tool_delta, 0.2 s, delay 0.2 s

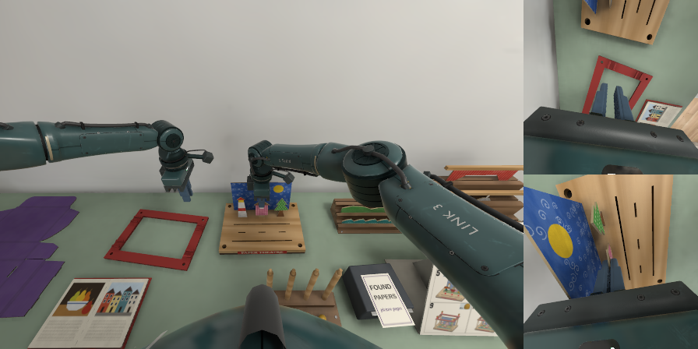R -1 529 453, 0 100 0, 1 0 -100, 2. L -227 453 418, 0 100 0, -1 0 -100, 13. Base. Head 0 41. Camera 631, 0 66 75, 100 0 0

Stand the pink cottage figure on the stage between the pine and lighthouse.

R500500502500500500498 L500500500 B500500500
